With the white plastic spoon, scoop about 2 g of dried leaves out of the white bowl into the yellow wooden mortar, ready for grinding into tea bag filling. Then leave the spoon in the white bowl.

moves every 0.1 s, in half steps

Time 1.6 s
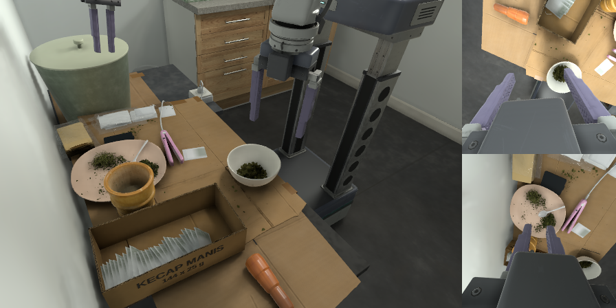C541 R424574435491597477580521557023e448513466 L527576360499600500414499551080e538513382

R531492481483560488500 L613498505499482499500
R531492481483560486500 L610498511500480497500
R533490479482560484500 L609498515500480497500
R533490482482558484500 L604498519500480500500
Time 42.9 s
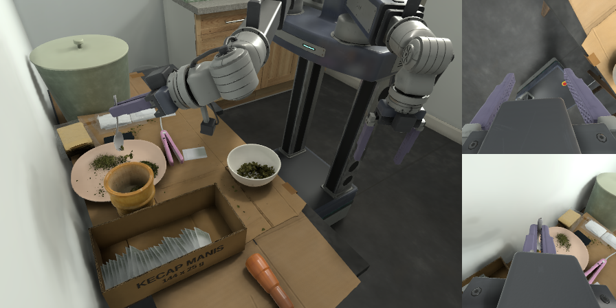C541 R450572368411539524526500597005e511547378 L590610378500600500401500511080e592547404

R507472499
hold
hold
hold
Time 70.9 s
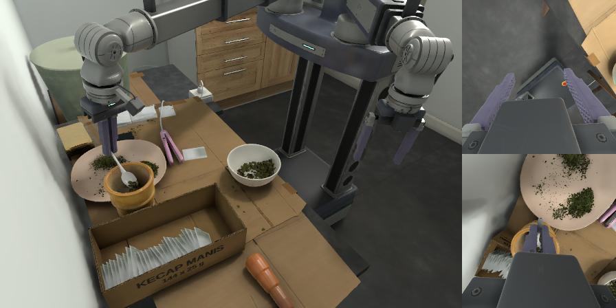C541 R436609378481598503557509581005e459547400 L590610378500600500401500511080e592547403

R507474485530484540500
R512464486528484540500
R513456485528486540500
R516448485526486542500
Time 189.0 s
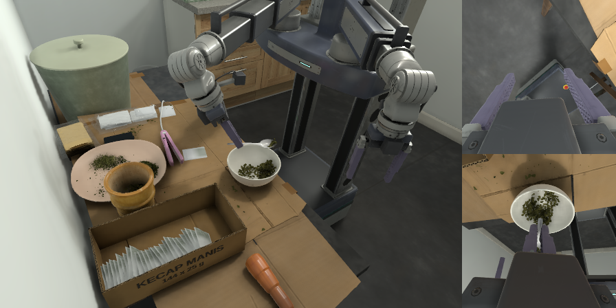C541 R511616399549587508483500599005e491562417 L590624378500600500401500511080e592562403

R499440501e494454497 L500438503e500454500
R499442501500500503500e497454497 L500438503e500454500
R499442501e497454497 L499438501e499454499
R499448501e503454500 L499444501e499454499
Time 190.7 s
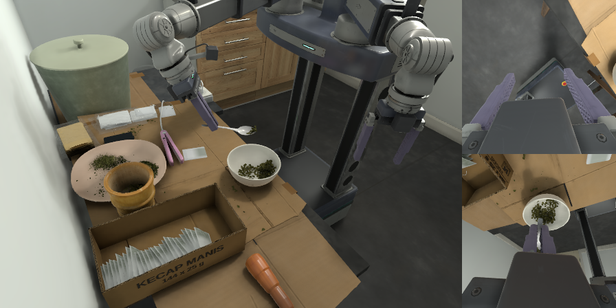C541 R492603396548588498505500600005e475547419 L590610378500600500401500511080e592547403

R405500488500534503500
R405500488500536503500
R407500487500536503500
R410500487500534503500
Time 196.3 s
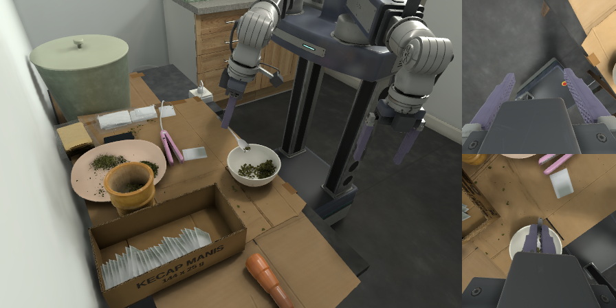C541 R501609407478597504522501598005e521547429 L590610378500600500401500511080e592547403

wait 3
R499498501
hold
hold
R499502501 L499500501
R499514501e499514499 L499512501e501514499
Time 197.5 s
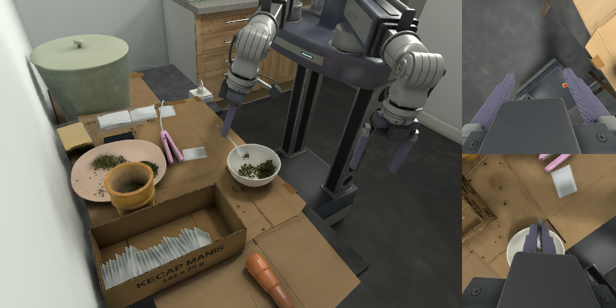C541 R500617407478598504522501598005e521556429 L590618378500600500401500511080e592556403

R500558503e497546500 L500558503e501546499
R500556503e499546499 L500556500e500546497
R499554501e499546499 L500556500e500546497
R500546500e503546497 L499548501e499546499
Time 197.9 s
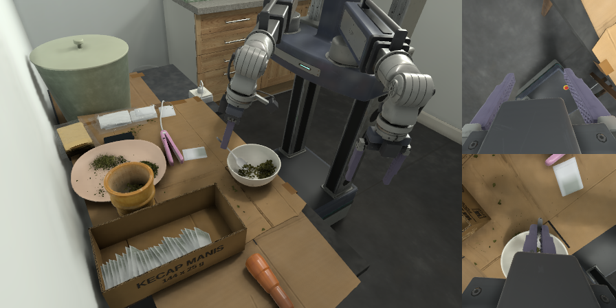C541 R500627407479598504522501598005e520566429 L590628378500600500401500511080e592566403

R500532500e503534497 L499532501e500534500
L499512501
hold
hold
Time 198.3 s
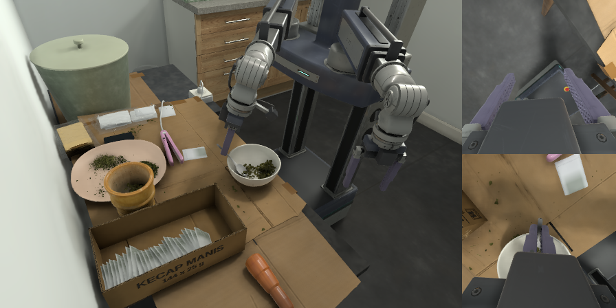C541 R501631407478597504522501598005e521570429 L590633378500600500401500511080e592570403

hold
hold
R499498501500500500531
hold
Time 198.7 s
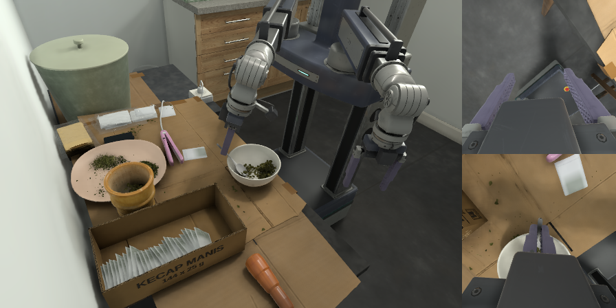C541 R501631407478597504522501598005e521570429 L590633378500600500401500511080e592570403

hold
hold
hold
hold
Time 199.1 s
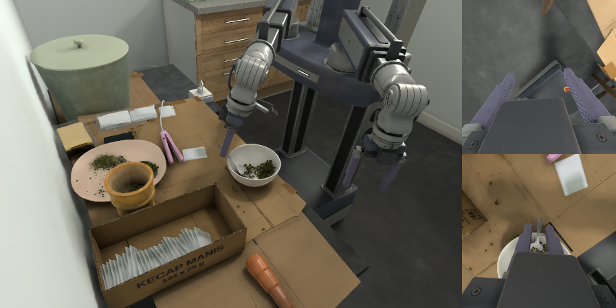C541 R501631407478597504522500598026e521570429 L590633378500600500401500511080e592570403

hold
hold
hold
hold
R499496501 L499496501
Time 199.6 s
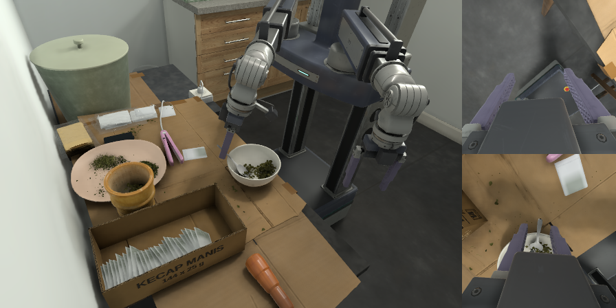C541 R501631407478597504522500598036e521570429 L590633378500600500401500511080e592570403

R499486501e500488500 L499486501e500488500
R499472501e500474500 L499470501e500474500
R500456503e500460500 L499456501e501460499
R500444503e503454500 L500444503e501454499
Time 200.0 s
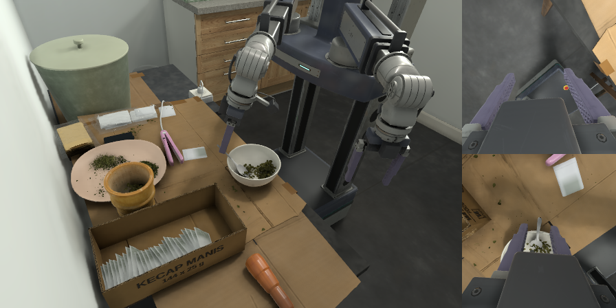C541 R501626407478597504522500598036e521565429 L590628378500600500401500511080e592565403

R499438501e504452499 L500438503e501452499
R499440501e503454497 L499438501e501454499
R499442501e501454499 L499440501e500454497
R499440501e501454499 L499438501e500454497
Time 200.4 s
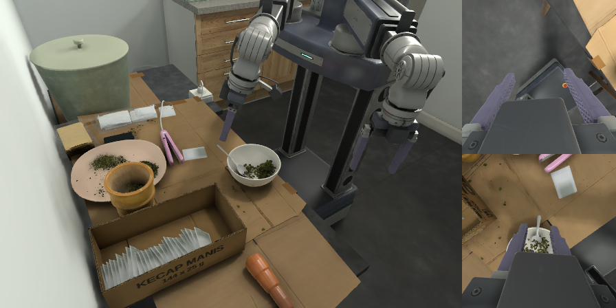C541 R501615407477597505522500598036e522555429 L590616378500600500401500511080e592555404

R499440501e500454500 L499438501e500454497
R499442501e500454500 L500440500e500454497
R499448501e497454500 L499444501e500454497
R499460501e494460500 L499458501e501460499
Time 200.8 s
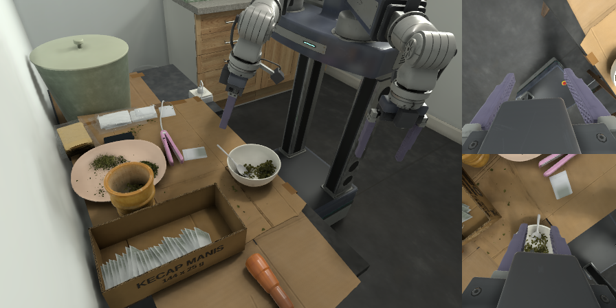C541 R501606407477597505522500598036e521545429 L590608378500600500401500511080e592545403

Re497480500 L499476501
hold
hold
hold
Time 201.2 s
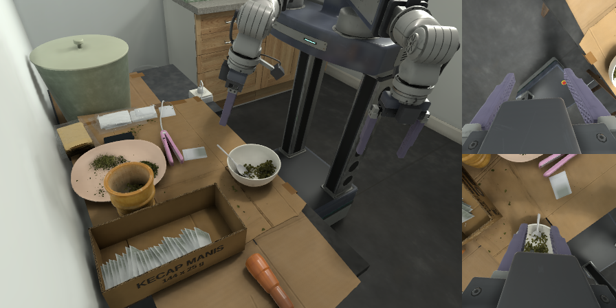C541 R500604407478597504522500598036e521543429 L590605378500600500401500511080e592543403

hold
hold
hold
hold
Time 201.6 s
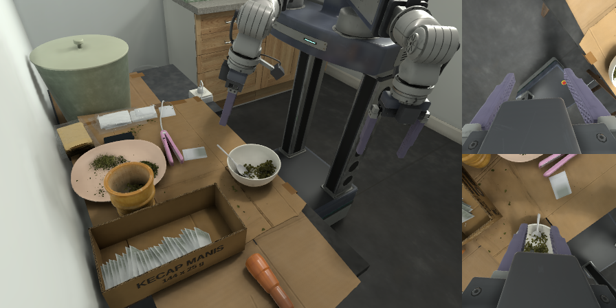C541 R500604407478597504522500598036e521543429 L590605378500600500401500511080e592543403

hold
hold
hold
hold
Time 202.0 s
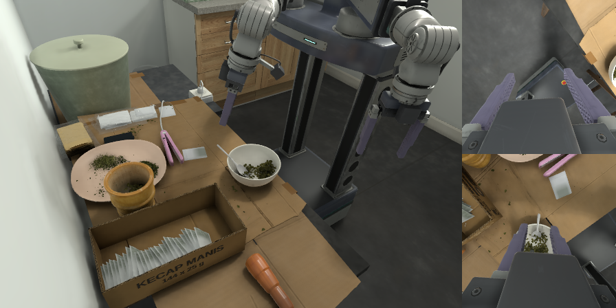C541 R500604407478597504522500598036e521543429 L590605378500600500401500511080e592543403

hold
hold
hold
hold
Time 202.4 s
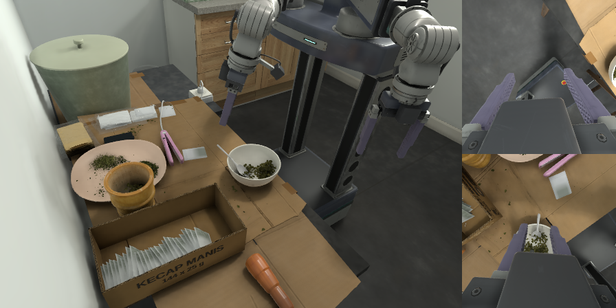C541 R500604407478597504522500598036e521543429 L590605378500600500401500511080e592543403

done
